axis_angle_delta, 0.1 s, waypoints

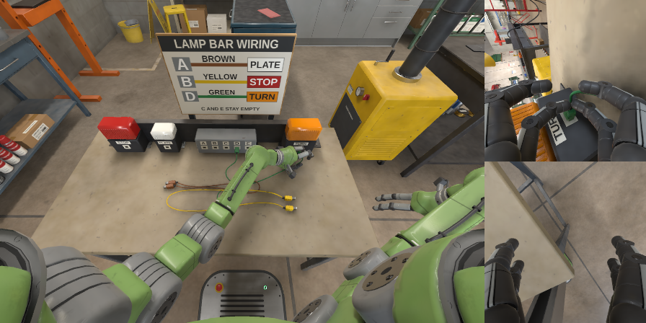R 312 -512 909, 12 2 -99, -54 -84 -8, 126, tips 18 -74 147, 18 74 147, -18 74 147, -18 -74 147. L 574 -260 870, 33 -83 -45, -3 47 -88, 32, tips 18 24 131, 18 -24 130, -18 1 139, -18 17 144. Base. Head 0 54. Camera 100 -2 1500, 58 0 -81, 0 -100 0

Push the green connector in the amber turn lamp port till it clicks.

right position: 0.1 0.0 -0.1; rotation: -0.51 0.82 -0.25 0.1
left position: 1.1 -0.1 0.2; rotation: -0.96 0.20 0.19 0.5; gripper: 3.2; index: 0.0 0.0 0.0; middle: 0.0 1.2 -0.7; ring: 0.0 -1.5 -0.6
base: 0.1 -0.1 0.0
head: -0.8 -0.3
